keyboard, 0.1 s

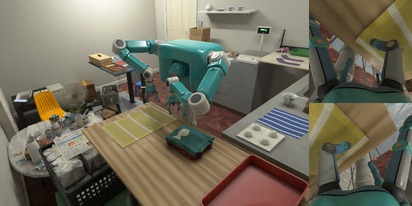R -68 687 1377, 4 100 3, 78 -5 63, 56, tips 0 -35 123, 95 0 110, 0 35 123, -96 0 109. L 91 689 1179, 4 100 2, -78 4 -63, 56, tips 0 35 123, 96 0 109, 0 -35 123, -96 0 108. Base. Camera 760, -3 46 89, 100 7 0

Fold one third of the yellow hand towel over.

R> a1 r4 s1 x1 L> a1 r4 x1
